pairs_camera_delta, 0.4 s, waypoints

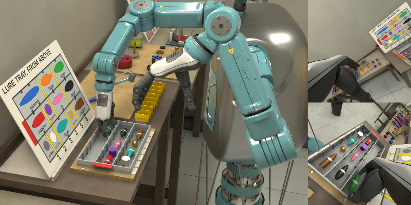R -156 78 1745, 5 62 78, -23 77 -59, 39, tips 15 10 124, 15 84 125, 6 43 74. L 24 3 1130, -5 89 45, 100 5 2, 96, tips 15 12 123, 21 -106 124, 4 -106 125. Base. Camera 900, 5 -89 -45

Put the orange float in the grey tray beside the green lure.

R: position x=+1 y=-18 z=-9 grip=+5 thumb thumb_x=+0 thumb_y=-4 thumb_z=+0 index index_x=+1 index_y=+5 index_z=+0 middle middle_x=+0 middle_y=+0 middle_z=-1 | L: position x=+0 y=+0 z=+1 rotation rx=+0.0 ry=+0.0 rz=-0.1 | base forward=+0 left=+0 turn_left=+0.0
